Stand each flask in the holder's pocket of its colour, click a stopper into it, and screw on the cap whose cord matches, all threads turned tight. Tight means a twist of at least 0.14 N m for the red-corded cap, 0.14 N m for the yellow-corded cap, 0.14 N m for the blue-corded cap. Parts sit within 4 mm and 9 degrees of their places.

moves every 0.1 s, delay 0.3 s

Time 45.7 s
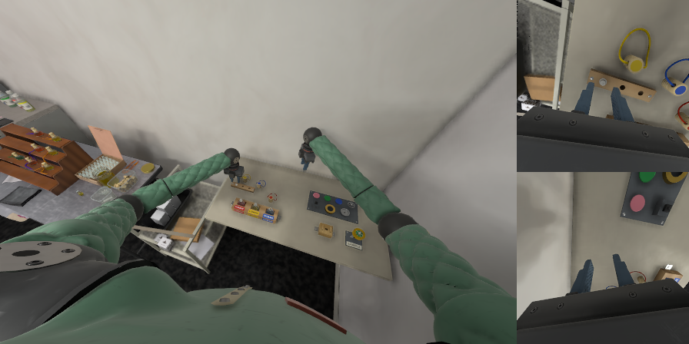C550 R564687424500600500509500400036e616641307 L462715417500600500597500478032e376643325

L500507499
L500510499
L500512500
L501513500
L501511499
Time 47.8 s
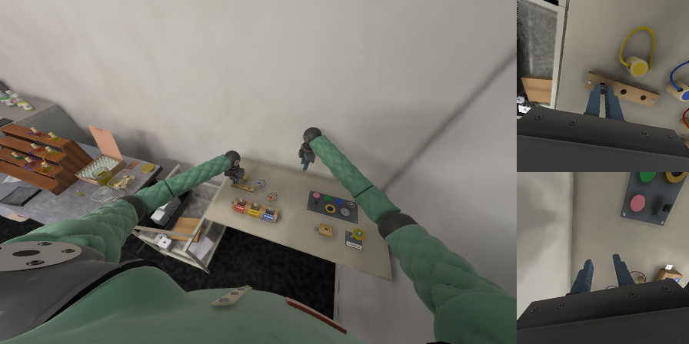C550 R564687424500600500509500400036e615641307 L463718416500600500597500478010e377644325

L545488457
L545492457
L545494457e523514501
L545495457e525514501
L546495456e528516499
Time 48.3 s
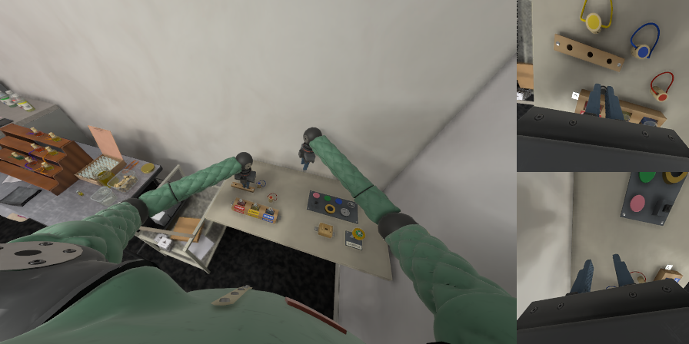C550 R564687424500600500509500400036e615641308 L483707398500600501597501478010e379647324

L545494457e530516499
L537496464
L530497471
L520498480
L510499489500500499500
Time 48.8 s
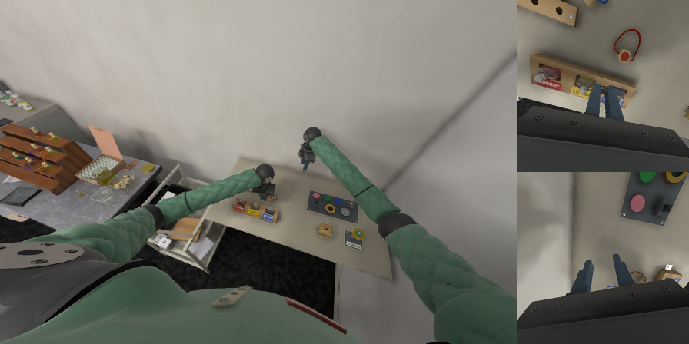C550 R564687424500600500509500400036e615641308 L507703376500600500597501477010e391655322

L504500496
L501500498
L500500499
hold
hold
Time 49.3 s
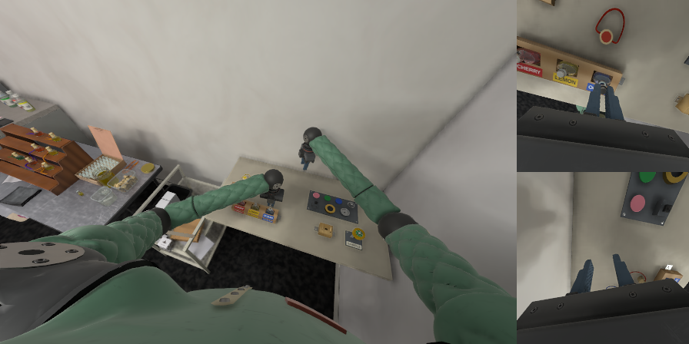C550 R564687424500600500509500400036e615641308 L515702369500600500597500478010e398659321

hold
hold
L500501500
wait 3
L499503496
L499506494
L499509495
L499510496
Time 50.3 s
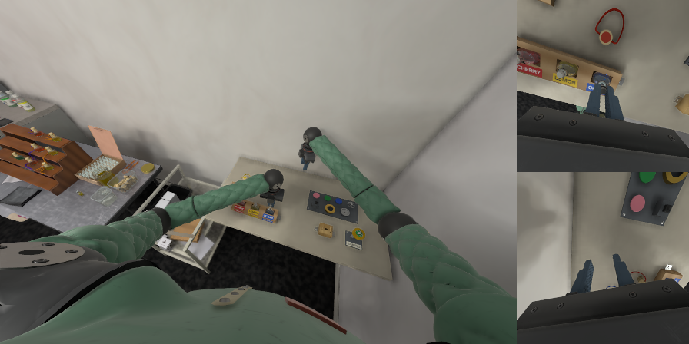C550 R564687424500600500509500400036e615641308 L514702369500600500597500478010e398659321

L500510498
L500510499
L500510499
L500511498
L500511499
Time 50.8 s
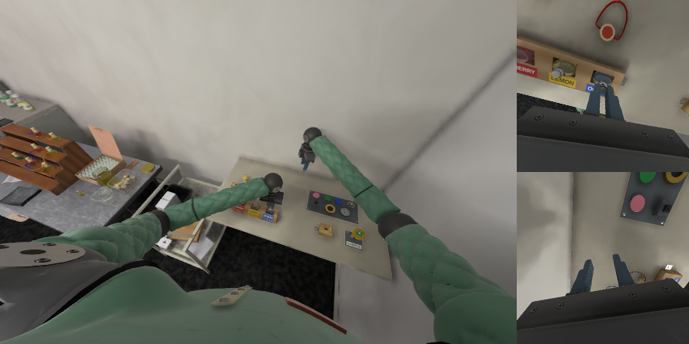C550 R564687424500600500509500400036e615641308 L514707367500600500597500478010e397660319

L500514499
L499516499
L499517499
L500517499499500501500
hold
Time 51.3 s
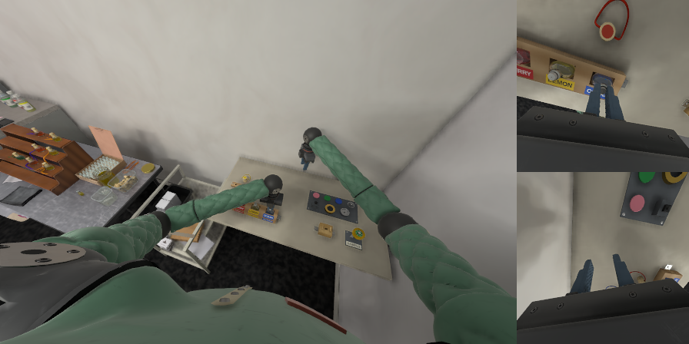C550 R564687424500600500509500400036e615641309 L514710368500600500597500477010e398661319

L500517499500500500500
hold
L499516498
L499511498
L499506499
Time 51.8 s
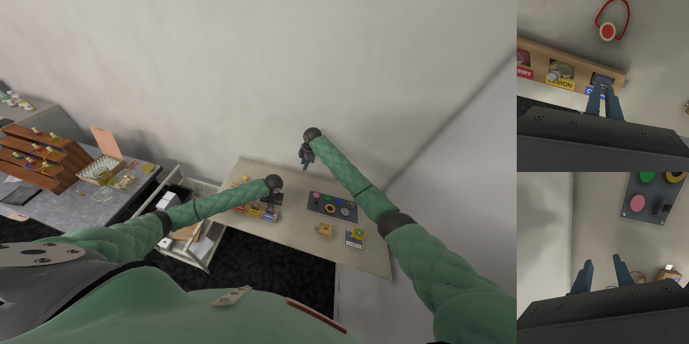C550 R564687425500600500509500400036e615641309 L515710369500600500597500477010e399661320

L500503499
L500502498500500500518
L500501498
hold
hold
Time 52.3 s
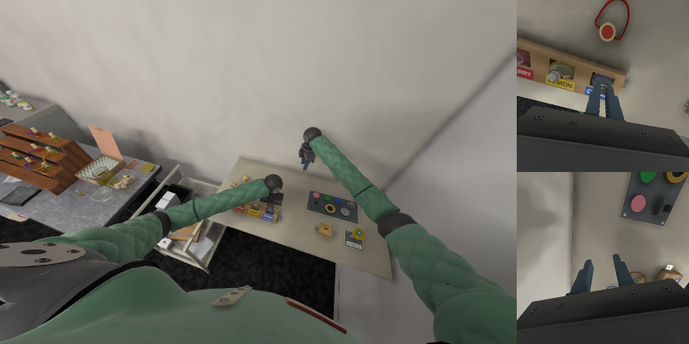C550 R564687424500600500509500400036e615641308 L514709368500600499597500477010e398661319

hold
hold
L499494499
L498489502500499500522
L496490513501495500500
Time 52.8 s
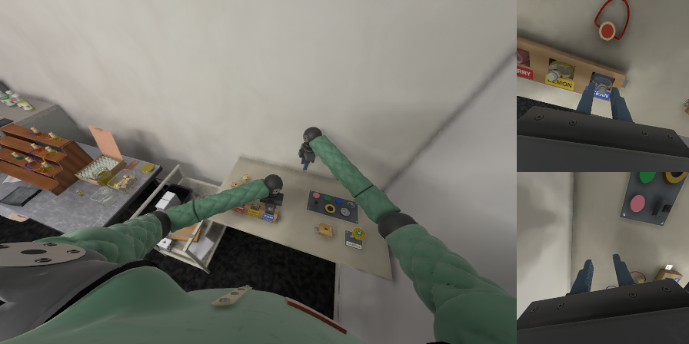C550 R564687424500600500509500400036e615641308 L514710367500600500597500477028e398661318

L493494525500490500500e504494510
L489499536500482500500
L486504544500474500500
L485506547500470500500
L484507549501469500500
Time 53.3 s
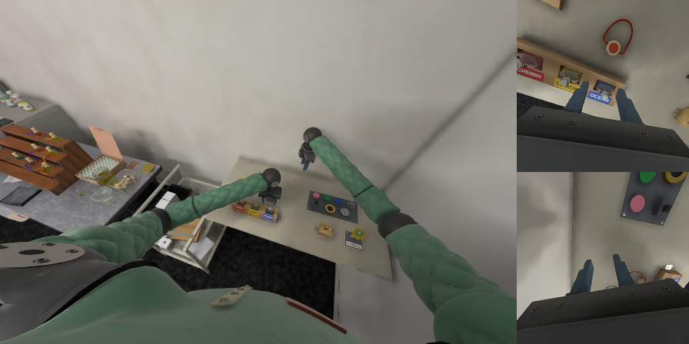C550 R564687424500600500509500400036e615641308 L512706376500600500599500489050e398659321

L485508548501470500500
L485508548501470500500e520499511
L487506541501475500500
L489504532501481500500
L494503519501489500500
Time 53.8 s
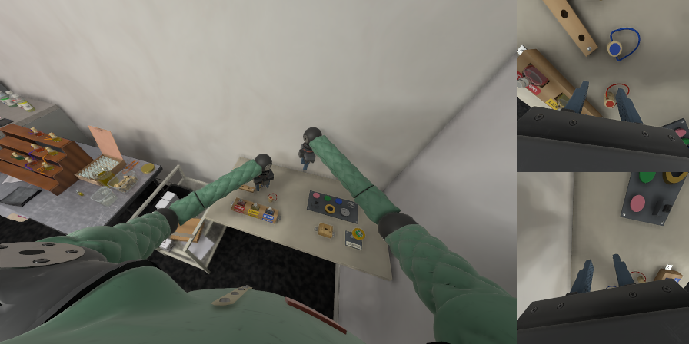C550 R564687424500600500509500400036e615641308 L503709402500600499590500544050e404661322

L498502510501496501500
L499501504
L499500501
L499501500500500500500
hold
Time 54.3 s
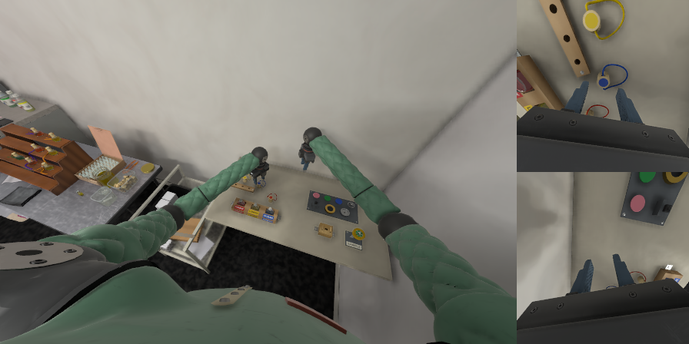C550 R564687424500600500509500400036e615641307 L499711415500600500576500565050e410660325

L500500499
hold
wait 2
L500505499
L500510499
L500514499
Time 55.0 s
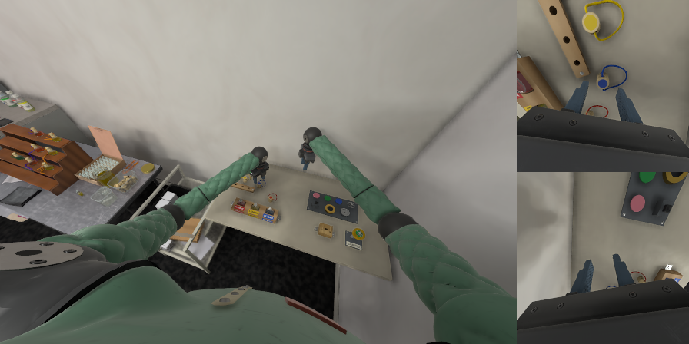C550 R564687424500600500509500400036e615641307 L499711415500600500576500565050e410660325

L500516499
L500517498
L500515498
L500510499
L500506499
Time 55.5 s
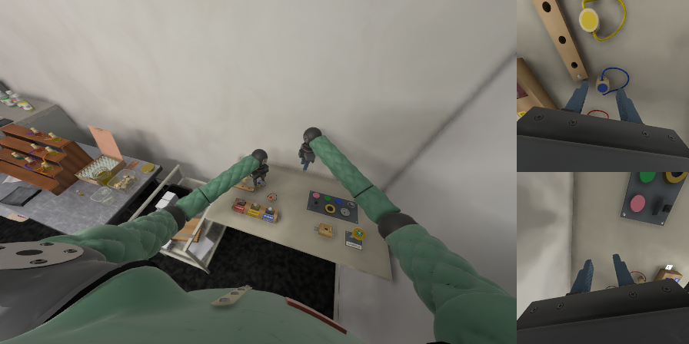C550 R564687424500600500509500400036e615641307 L499716416499600500576501565050e411661324

hold
hold
L500500500501500499460
L500500500500500499460
L500500499500500500460
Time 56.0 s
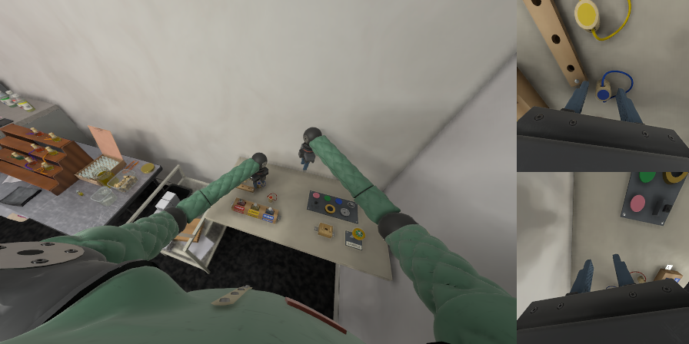C550 R564687424500600500509500400036e615641307 L499722415500600500576501565050e412662323

L500500499500500500462
hold
hold
hold
hold
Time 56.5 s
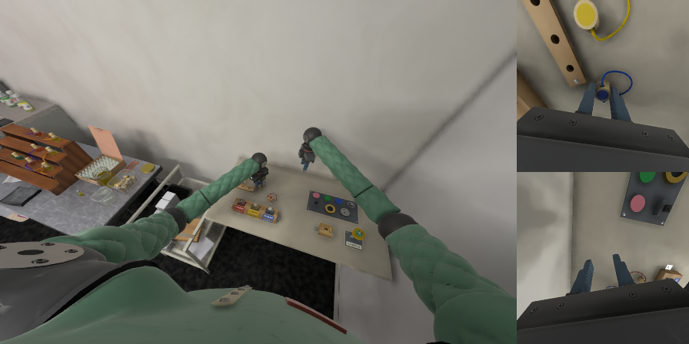C550 R564687424500600500509500400036e615641307 L499721416500600500576500564025e411662323

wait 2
L500493499
L501484496500498500500
L506474485500491500500e502500501
L511469471500484501500
L515470460500477501500
L518473452500471500500
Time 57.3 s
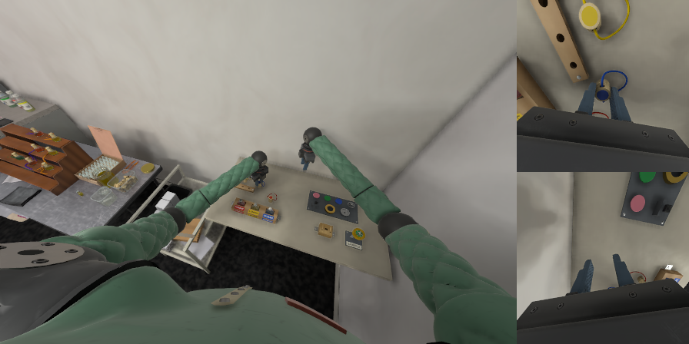C550 R564687424500600500509500400036e615641307 L499717414501600500574500567025e411662323

L519476448500469500500
L519482449500471501500
L517490454499474501500e522518472
L514497463499479500500
L509503476500488500500
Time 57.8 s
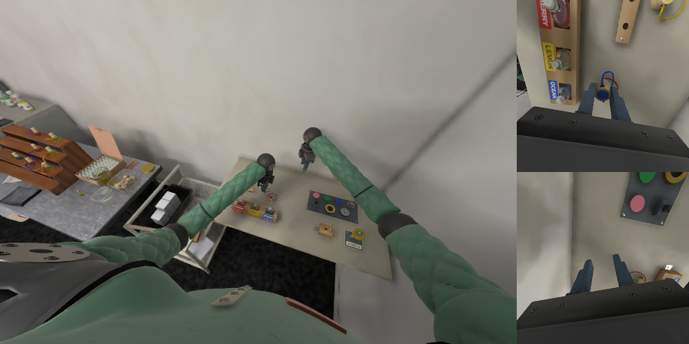C550 R564687424500600500509500400036e615641308 L508701391500600501534499594025e414671310

L504507489500495500500
L501507496
hold
hold
hold
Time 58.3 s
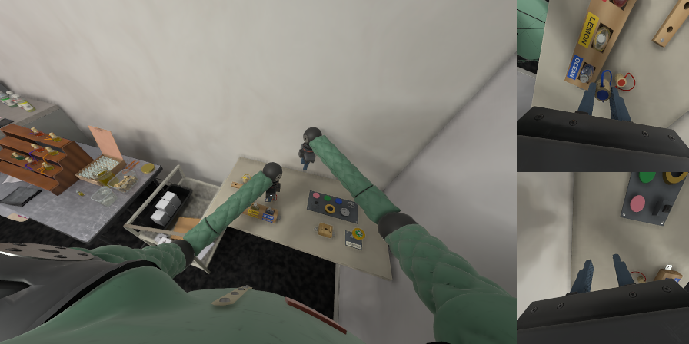C550 R564687424500600500509500400036e615641308 L513701377500600500508500600025e421678297

hold
hold
hold
hold
hold
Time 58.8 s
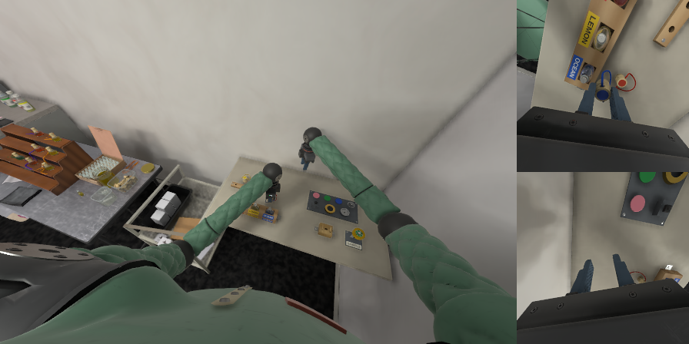C550 R564687424500600500509500400036e615641308 L514701377500600500508500600025e421678296

hold
hold
L499500493
L499501486
L500501481
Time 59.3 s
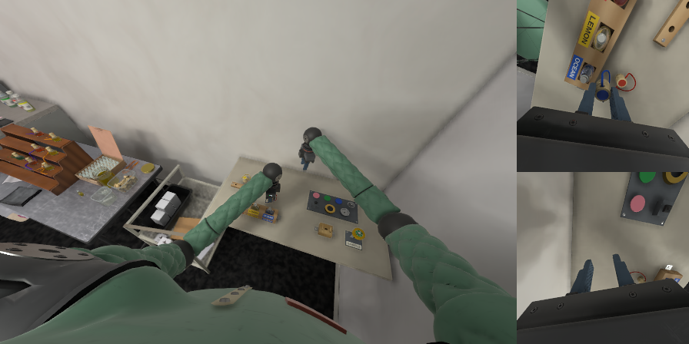C550 R564687424500600500509500400036e615641308 L514701377500600500508500600025e421678296

L500501480
L500501484
L499503489e499500500
L499505493
L499507497
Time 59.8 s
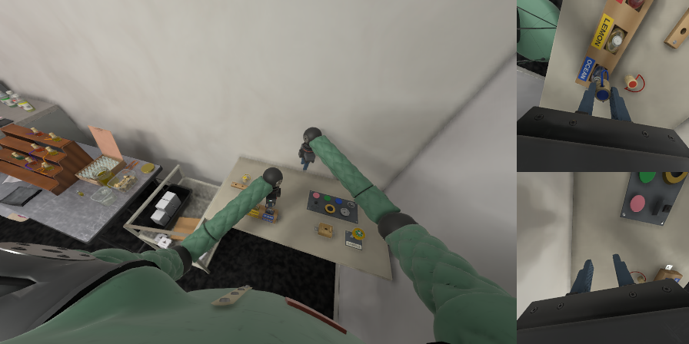C550 R564687424500600500509500400036e615641308 L514701370500600500508500600025e420680292

L500507498
L500507499
L500508499
L499508499
L499507499
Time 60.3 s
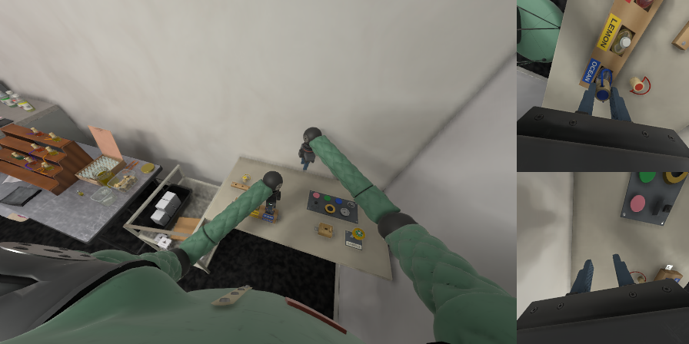C550 R564687424500600500509500400036e615641308 L514704367500600500508500600025e419680289

L500505500
hold
hold
hold
L499502499501512500500
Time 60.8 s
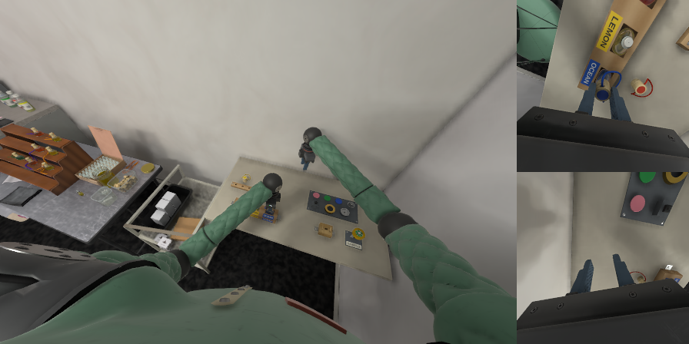C550 R564687424500600500509500400036e615641308 L514707368500600500508500600025e419681288

L499502499501525500500e484489524
L499502499500539500500
L499502499500549500500
L499502499500554500500e474474542
L500502499500554500500
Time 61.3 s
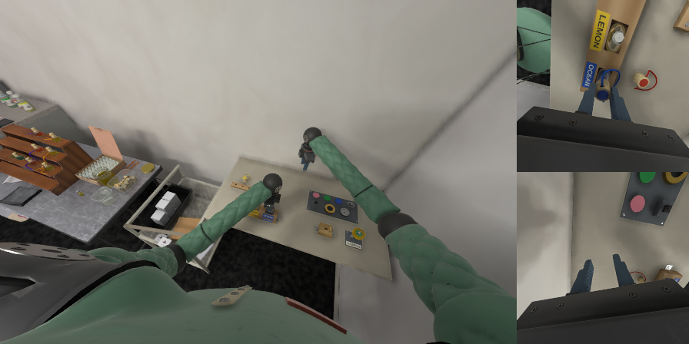C550 R564687424500600500509500400036e615641308 L514707368500600500533500594025e415678293

L500502499500555500500
L499502499501555500500
L499502499501555500500e485471537
L499502499500555500500
L499502499500554500500
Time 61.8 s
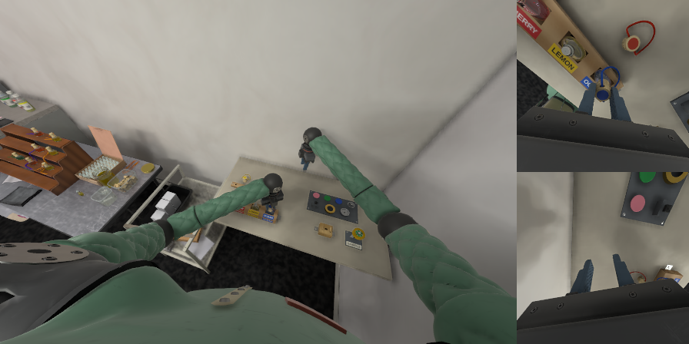C550 R564687424500600500509500400036e615641308 L514707367500600500598500521025e401666312

L500502499500555500500
L500502499500554500500
L500502499500554500500
L499502499500554500500e497472528
L499502499500556500500
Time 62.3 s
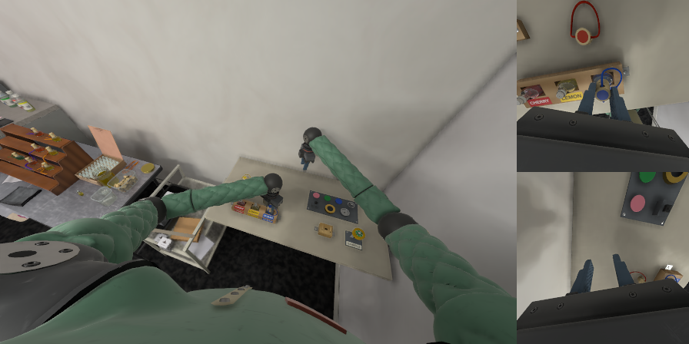C550 R564687424500600500509500400036e615641308 L514708367500600500567500426025e394651329

L499502499500556500500
L499502499501556500500
L499502499501554500500
L499502499501554500500
L500502499501554500500
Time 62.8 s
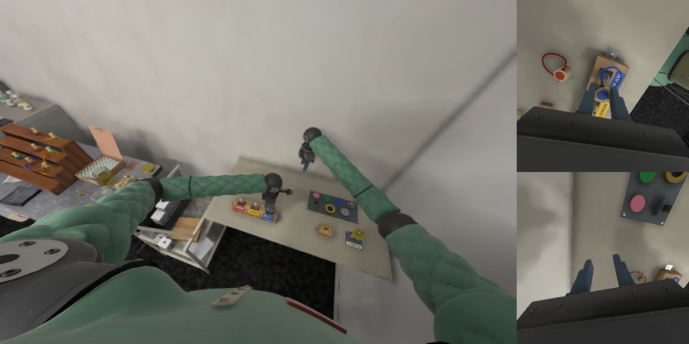C550 R564687424500600500509500400036e615641308 L514708367500600499471499404025e391637342

L500502500501555500500
L500502500500556500500
L499502500501554500500e508475519
L500502500501543500500
L500502500501531500500
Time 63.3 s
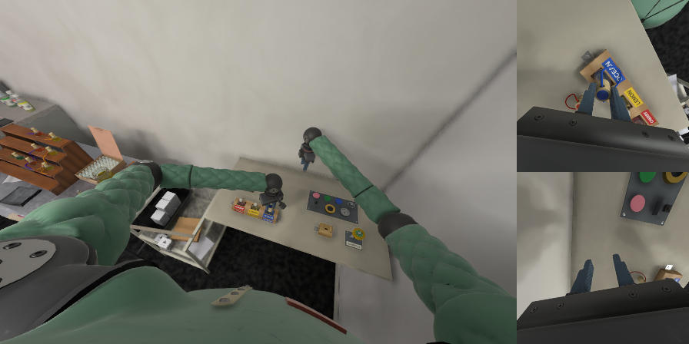C550 R564687424500600500509500400036e615641308 L514708367500600499403500477025e392625352

L500502500501517500500
hold
hold
L500500499500500500500
hold
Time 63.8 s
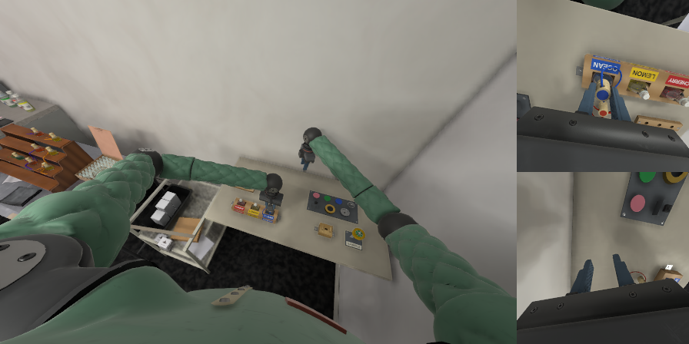C550 R564687424500600500509500400036e615641308 L514708367500600499406500535025e394616358

hold
hold
L500500499501500500516
hold
L500500499500500500500
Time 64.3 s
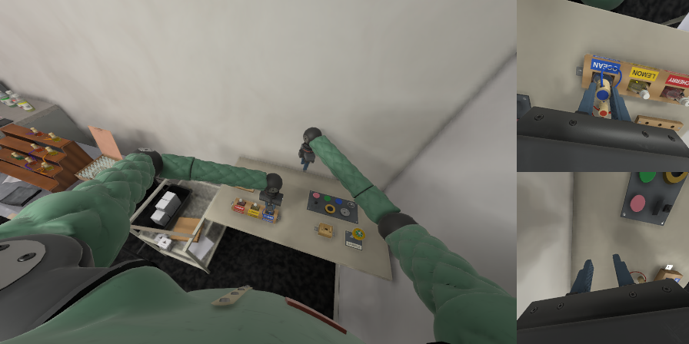C550 R564687424500600500509500400036e615641307 L514708367500600498406500535025e394616358

hold
hold
L500496499501494500500
L500491500501485500500
L500493499501470500500
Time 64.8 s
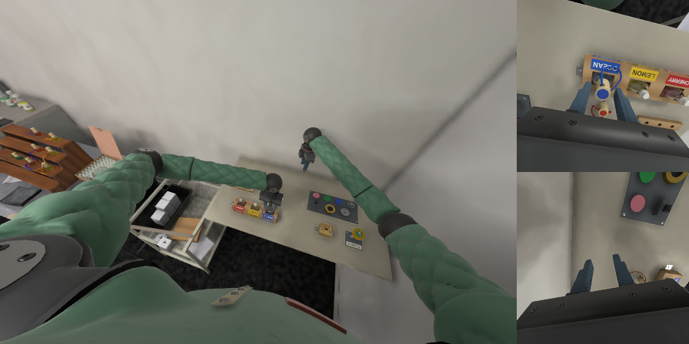C550 R564687424500600500509500400036e615641307 L514708367500600499406500535041e394616358

L500498499500456500500
L500501499500449500500
L500501499500448501500
L500501499500447500500
L500501499500448500500
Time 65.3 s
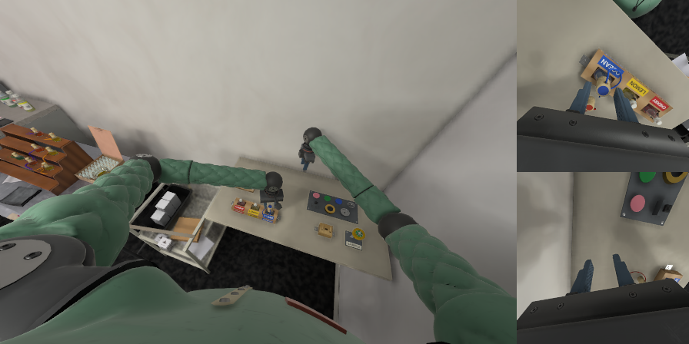C550 R564687424500600500509500400036e615641307 L514705367500600499402500482041e392620355

L500501499500448500500e502520486
L500500499501448500500
L500500499500447501500
L501501499500447500500
L501501499500447500500
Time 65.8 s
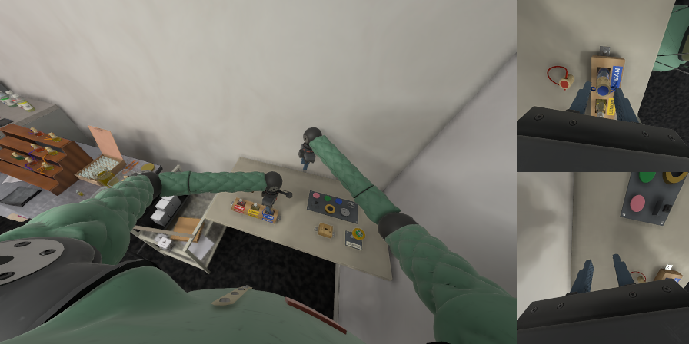C550 R564687424500600500509500400036e615641307 L514705367501600499464500407041e391632346

L500501498500448500500
L500501499500449501500
L500501499500446501500e510523479
L500501499501446500500
L500501499501448500500
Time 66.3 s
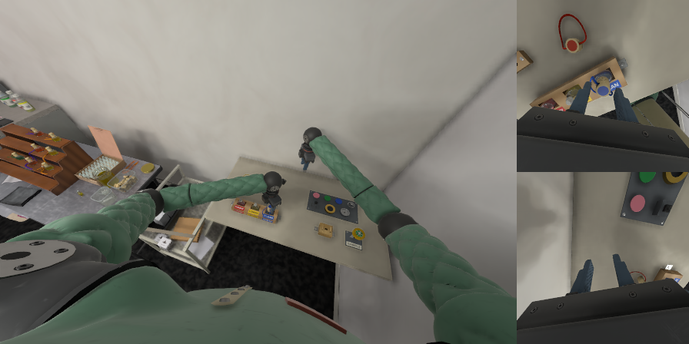C550 R564687424500600500509500400036e615641308 L514705367501600499559499419041e392645334

L501501499500448500500
L500500499500448500500
L500501499501447500500e520524473
L500501499501448501500
L500501499500447501500
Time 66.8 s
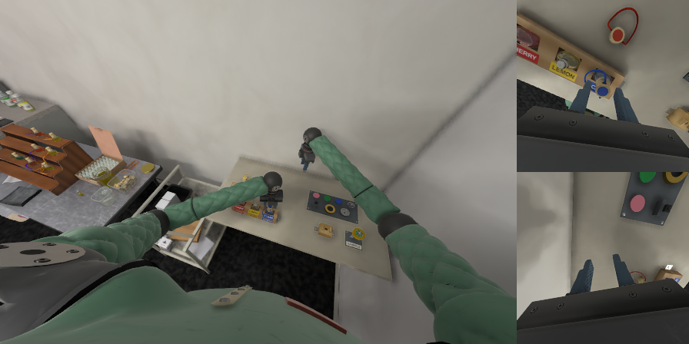C550 R564687424500600500509500400036e615641308 L514705367501600500600499508041e397660319

L500501499500447500500e528524469
L500501498501457500500
L500500498501468500500
L500500499500481500500
L500501500500493501500
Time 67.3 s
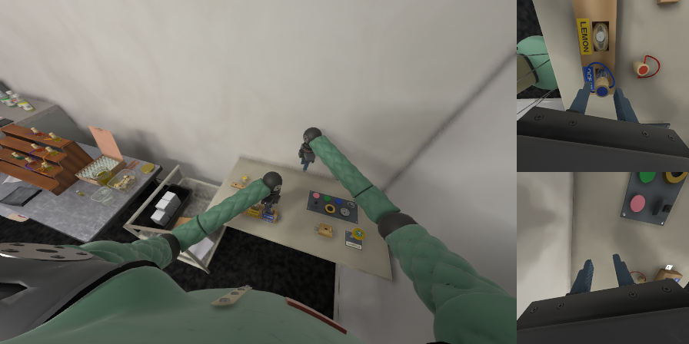C550 R564687424500600500509500400036e615641308 L513705368500600500548500588041e408673301

hold
L500500499501500500479
hold
hold
hold
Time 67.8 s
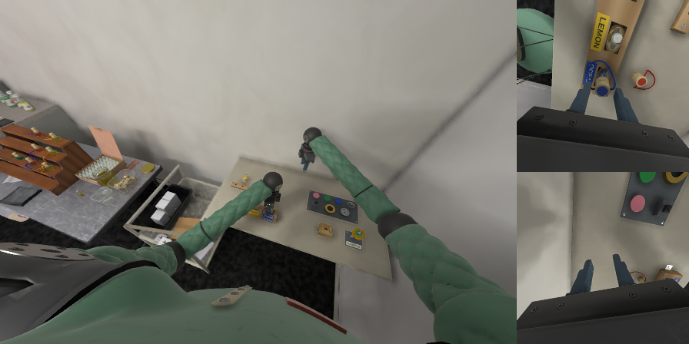C550 R564687424500600500509500400036e615641308 L514705368500600500526500597041e414678295

hold
hold
L500500499500512500494e495492515
L500500499500525500500
L499501500499538500500
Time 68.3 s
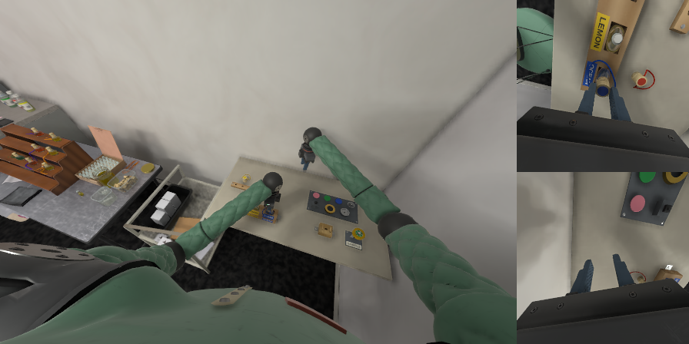C550 R564687424500600500509500400036e615641308 L514705367500600501526499597025e414678294

L500501500499547500500e479478538
L499501499500551500500
L499501499500552500500
L499501499500551500500
L500501499500551500500e487472535
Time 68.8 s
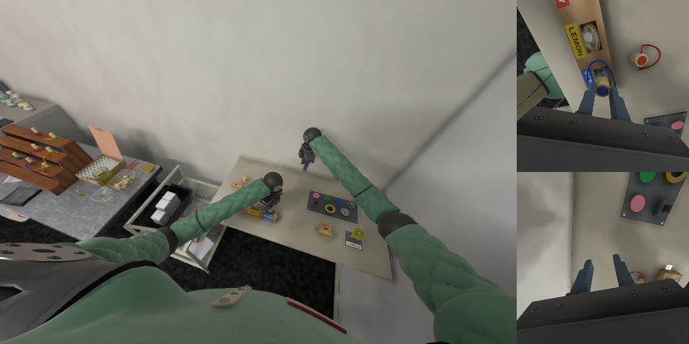C550 R564687424500600500509500400036e615641308 L514705367500600500578500562025e405670306

L500501499500553500500
L499501499500552500500
L499501499500552500500
L500501499500552500500
L500500499501551501500
